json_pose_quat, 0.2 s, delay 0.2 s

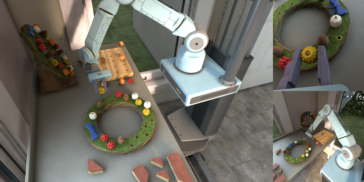R 584 76 90, 0 89 -46, 100 -1 -1, 29. Base. Camera 644 758 724, -25 -68 -69, -94 34 0
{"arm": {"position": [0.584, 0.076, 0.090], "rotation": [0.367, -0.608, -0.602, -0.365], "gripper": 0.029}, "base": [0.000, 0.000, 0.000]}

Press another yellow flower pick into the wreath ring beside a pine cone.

{"arm": {"position": [0.586, 0.084, 0.080], "rotation": [0.377, -0.598, -0.598, -0.377], "gripper": 0.000}}
